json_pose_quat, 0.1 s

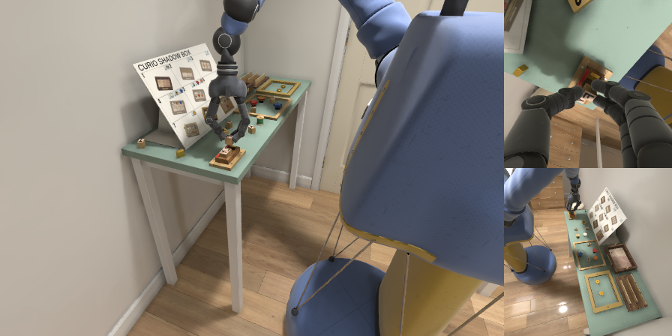R 536 11 878, -6 18 -98, -90 -43 -2, 15, tips 0 -20 175, 15 15 176, -15 20 178. Base. Camera 204 686 1258, 29 -78 -56, -93 -36 1
{"arm": {"position": [0.536, 0.011, 0.878], "rotation": [0.060, -0.841, 0.532, 0.075], "gripper": 0.015, "thumb": [0.000, -0.020, 0.175], "index": [0.015, 0.015, 0.176], "middle": [-0.015, 0.020, 0.178]}, "base": [0.000, 0.000, 0.000]}

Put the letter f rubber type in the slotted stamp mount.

{"arm": {"position": [0.535, 0.011, 0.870], "gripper": 0.000, "thumb": [0.000, -0.016, 0.174], "middle": [-0.015, 0.011, 0.175]}}
